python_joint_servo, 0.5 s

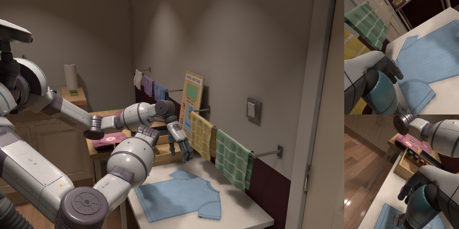R joints 81 36 -72 111 85 -63 -35, 559 54 893, 2 4 -100, -18 98 4, 36, tips 21 30 153, 30 86 154, 6 86 155. L joints 59 34 -27 95 64 -77 -33, 762 186 897, 7 0 -100, -49 87 -4, 78, tips 21 -8 153, 30 -107 155, 6 -106 154. Torso joints 476. Base. Camera 564 -1111 1543, 12 94 -31, 99 -13 -1
right.servo_j([1.407, 0.627, -1.248, 1.939, 1.481, -1.104, -0.615])
right.gripper.move(0.036)
right.move_thumb(0.021, 0.030, 0.153)
right.move_index(0.030, 0.086, 0.154)
right.move_middle(0.006, 0.086, 0.155)
left.servo_j([1.030, 0.592, -0.464, 1.666, 1.121, -1.352, -0.573])
left.gripper.move(0.078)
left.move_thumb(0.021, -0.008, 0.153)
left.move_index(0.030, -0.107, 0.155)
left.move_middle(0.006, -0.106, 0.154)
torso.move(0.476)
base.move(0.000, 0.000, 0.000)

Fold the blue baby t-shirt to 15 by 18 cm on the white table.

right.servo_j([1.378, 0.609, -1.263, 1.904, 1.467, -1.088, -0.661])
right.move_thumb(0.022, 0.029, 0.154)
left.servo_j([1.016, 0.580, -0.478, 1.627, 1.120, -1.327, -0.614])
left.gripper.move(0.041)
left.move_thumb(0.021, -0.028, 0.153)
left.move_index(0.030, -0.090, 0.155)
left.move_middle(0.006, -0.088, 0.154)
